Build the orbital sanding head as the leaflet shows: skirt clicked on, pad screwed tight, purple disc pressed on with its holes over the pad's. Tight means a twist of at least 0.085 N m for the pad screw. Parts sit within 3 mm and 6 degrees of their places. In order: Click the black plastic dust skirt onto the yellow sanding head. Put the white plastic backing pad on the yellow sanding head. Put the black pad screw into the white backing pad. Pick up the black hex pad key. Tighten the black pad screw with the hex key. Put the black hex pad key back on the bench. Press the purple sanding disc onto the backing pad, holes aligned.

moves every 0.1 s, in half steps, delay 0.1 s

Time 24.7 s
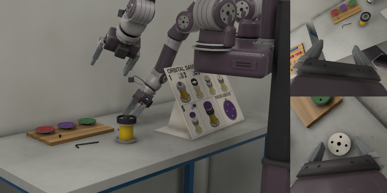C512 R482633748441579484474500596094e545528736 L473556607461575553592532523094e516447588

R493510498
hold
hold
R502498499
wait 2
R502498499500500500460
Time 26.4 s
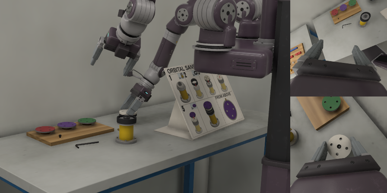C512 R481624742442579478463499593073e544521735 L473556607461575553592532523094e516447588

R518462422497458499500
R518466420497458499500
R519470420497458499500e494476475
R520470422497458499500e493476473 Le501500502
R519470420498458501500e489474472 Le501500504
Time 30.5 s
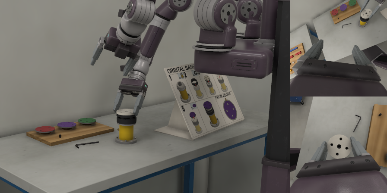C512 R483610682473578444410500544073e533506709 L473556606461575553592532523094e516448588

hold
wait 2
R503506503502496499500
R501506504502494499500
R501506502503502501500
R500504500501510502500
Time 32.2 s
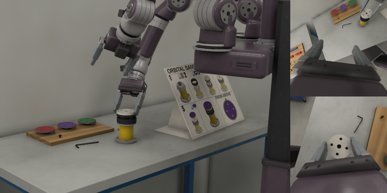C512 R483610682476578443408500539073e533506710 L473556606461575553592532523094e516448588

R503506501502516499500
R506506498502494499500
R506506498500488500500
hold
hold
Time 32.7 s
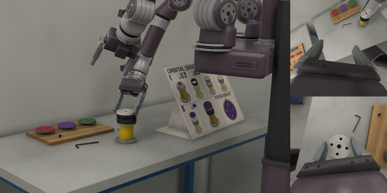C512 R482610682472578444410500544073e534505709 L473556606461575553592532523094e516448588

hold
R506492500503504495500
R506480500506510492500
R508478499508518487500
R513486500509526482500
R515492499511530482500
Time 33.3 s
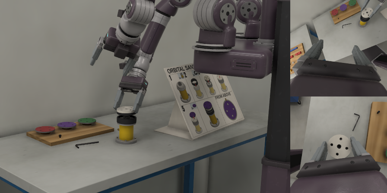C512 R483607682473582449414503551073e534501707 L473556607461575553592532523094e516448588

R513494500511532484500
R513496500512532485500
R515498499512534485500
R514498497513534487500
R514498497514534491500
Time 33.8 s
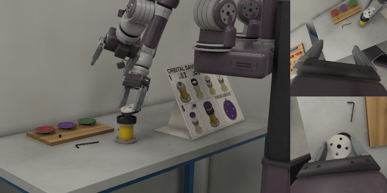C512 R486606682474590465433509574073e534494701 L473556606461575553592532523094e516448588

R515498499513534494500
R515498499511536496500
R514498497509536497500
R514498497510536499500
R512498498511536503500
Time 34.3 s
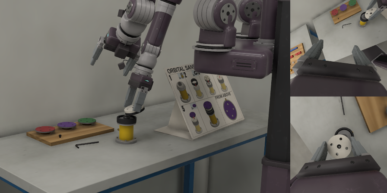C512 R489606681471594484460504592073e536490694 L473556606461575553592532523094e516447589

R515500499510536505500
R514498497509536508500
R515496499508536510500
R514496497506536513500
R514498497505534515500e542520482
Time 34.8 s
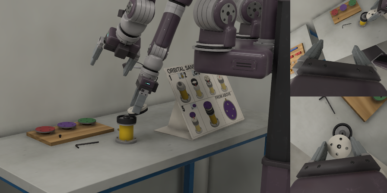C512 R492606681464593502492495600073e545492687 L473556606461575553592532523094e516447589

R512498498504534518500e532516481
R510496499503534520500e523512480
R509496497501532521500e514508478
R511498496501530521500e506508475
R511500496499530523500e504512473
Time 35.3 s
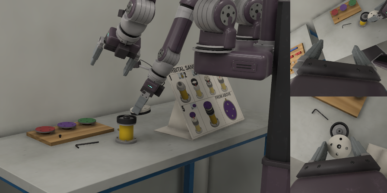C512 R495606680453587517524494597073e553496682 L473556606461575553592532523094e517448589

R511498494498528524500e504512475
R513500494497518516500e504510480
R515504495498508507500e502506487
R511504496e497504492
Re496500495
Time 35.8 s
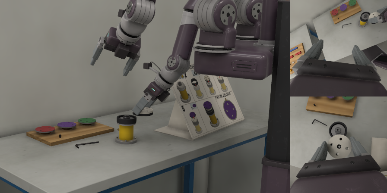C512 R497606679445579526543500590073e555498676 L473556606461575553592532523094e517448589

hold
hold
Re495498497
hold
hold
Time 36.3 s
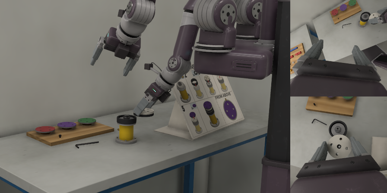C512 R498607678445579526543500590073e554498676 L473556606461575553592532523094e517448589

hold
hold
R481500513e480500504
R460500524e466502511
R450498527e465504516
R452496527e474508517
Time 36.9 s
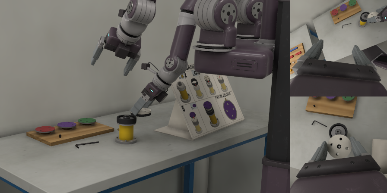C512 R494607680445579526543500590073e550498677 L474556606461575553592532523094e516447589

R461496522e481508513
R472498518e484508510
R481498513501502502500e487508506
R486502509e493508504 Le499502498
R491506505
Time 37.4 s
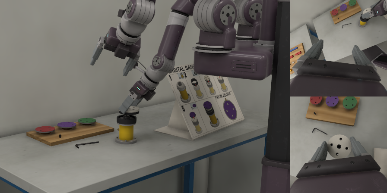C512 R484607685445579527543500590073e545499680 L473556607461575553592532523094e517448589

R499512503
R503516501
R504518501
R503512501
hold
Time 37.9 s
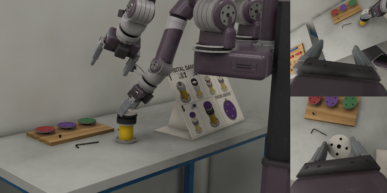C512 R483610686445579527543499590073e544503680 L473556606461575553592532523094e517448589

hold
hold
R504508501
R504506501
R504506501497496499500
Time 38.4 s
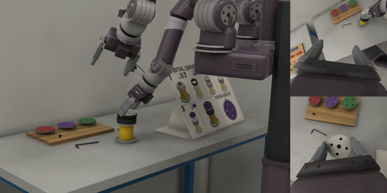C512 R483610686444578527543500590073e544503680 L474556606461575553592532523094e517448589

R505506503497494499500
R501506504499502498500
R499506504501510497500
R499506503499502498500
R498506501500492500500
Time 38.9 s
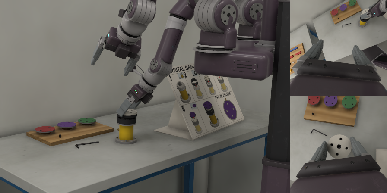C512 R483610686445579528545499589073e543503680 L474556606461575553592532523094e517448589

R499506498500498500500
R501506497500508500500
R503506497498504501500
R504506499498496501500
R504508501497486499500
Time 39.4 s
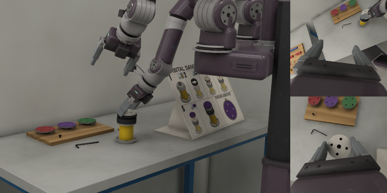C512 R482610686445578528544500590073e543503680 L473556606461575553592532523094e517448589

R503508503499484498500
R503508508499506498500
R503508509499526498500
R504508505500516500500
R504508501500494500500
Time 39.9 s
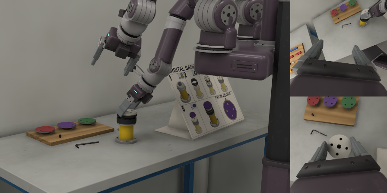C512 R482610686446579530548500588073e543503680 L474556606461575553592532523094e517448589

hold
R503510503
R503510503499498498500
hold
hold
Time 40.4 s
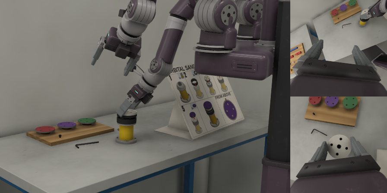C512 R482610686444579527543500590073e544503680 L474556606461575553592532523094e517448589

hold
R503490503
R503472503
R501458502
R503462503
R503474501
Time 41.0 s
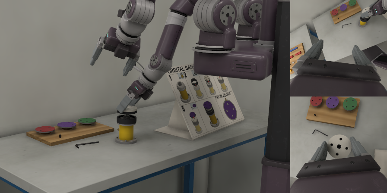C512 R482606686445579526543500590073e545499681 L473556607461575553592532523094e517448589

hold
hold
hold
hold
hold
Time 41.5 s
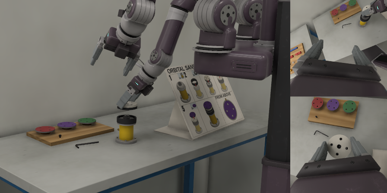C512 R482603686445579526543500590073e545496681 L473556606461575553592532523094e517448589

B497497500
B488489500
B478480500
B473475500
B476478500
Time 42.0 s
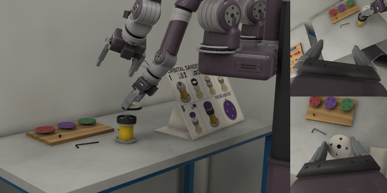C512 R489603688445579527543500590073e551496683 L480557608461575553592531523094e523448591

B486488500
hold
hold
hold
hold
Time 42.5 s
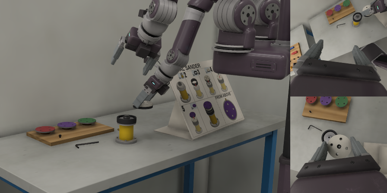C512 R496603690445579526543500590073e559496685 L487556610461575553592532523094e531448593

hold
hold
hold
hold
hold
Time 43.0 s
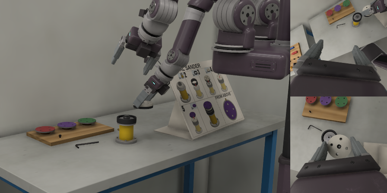C512 R497602690445579526543500590073e559496685 L488556610461575553592532523094e531448593

hold
R506504485
R511510471
R511514463
R507514464
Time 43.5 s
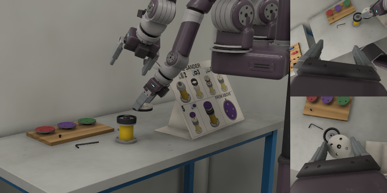C512 R497604686445579527543500590073e559497682 L488556610461575553592532523094e531448593

R505510471
R505508477500498500500
R504506482
R506504485
hold
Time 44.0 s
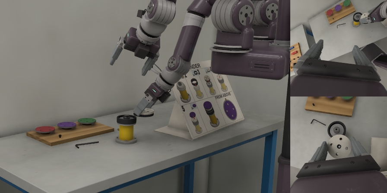C512 R498607679445579526543499591073e559500677 L487556610461575553592532523094e531448593

R503500497
hold
hold
hold
hold
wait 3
